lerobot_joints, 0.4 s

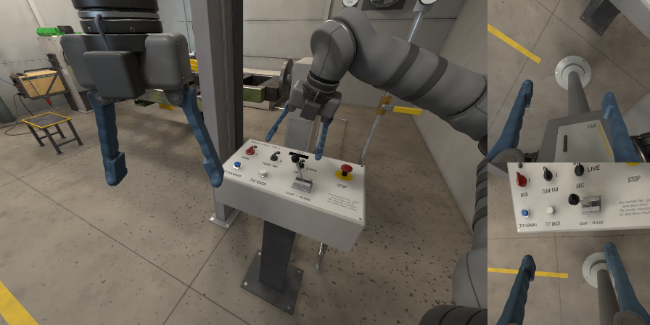R joints 117 65 -87 114 -123 121 -128, 486 -328 1183, 30 2 -95, -65 -72 -22, 124. L joints 130 16 -83 99 -92 124 -156, 340 -12 1277, 0 0 -100, -39 -92 0, 124. Camera 102 -32 1445, 77 -30 -57, -37 -93 0
{"right_j1.pos": 116.5, "right_j2.pos": 65.3, "right_j3.pos": -87.1, "right_j4.pos": 114.0, "right_j5.pos": -122.9, "right_j6.pos": 121.2, "right_j7.pos": -128.5, "right_grip.pos": 100, "left_j1.pos": 129.7, "left_j2.pos": 16.1, "left_j3.pos": -82.6, "left_j4.pos": 99.4, "left_j5.pos": -91.9, "left_j6.pos": 124.1, "left_j7.pos": -156.5, "left_grip.pos": 100}

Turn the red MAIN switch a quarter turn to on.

{"right_j1.pos": 119.9, "right_j2.pos": 64.0, "right_j3.pos": -90.8, "right_j4.pos": 113.5, "right_j5.pos": -123.8, "right_j6.pos": 121.0, "right_j7.pos": -128.0, "right_grip.pos": 100, "left_j1.pos": 129.7, "left_j2.pos": 16.1, "left_j3.pos": -82.5, "left_j4.pos": 99.4, "left_j5.pos": -91.9, "left_j6.pos": 124.1, "left_j7.pos": -156.4, "left_grip.pos": 100}
